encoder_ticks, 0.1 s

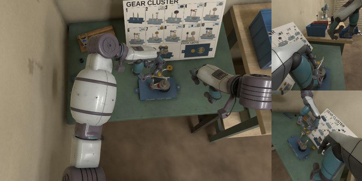R joints 82 58 -87 127 47 -66 59, 575 -148 1059, -1 0 -100, 96 29 -1, 20, tips 25 30 134, 26 86 135, 9 54 93. L joints 54 17 -33 72 83 -91 -29, 692 2 1017, -42 -21 -88, -33 94 -7, 3, tips 24 -41 133, 27 -72 136, 9 -55 79. Torso joints 569. Camera 369 153 1849, 32 -8 -95, -26 -97 -1
2984,2708,1058,3487,2588,1296,2724,20,25,30,134,26,86,135,9,54,93,2668,2237,1673,2872,2988,1017,1719,3,24,-41,133,27,-72,136,9,-55,79,569

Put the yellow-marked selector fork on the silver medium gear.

2984,2708,1058,3488,2588,1296,2725,21,25,30,134,26,86,135,9,54,93,2660,2234,1672,2874,2991,1016,1710,0,26,-53,128,29,-60,129,9,-55,79,569
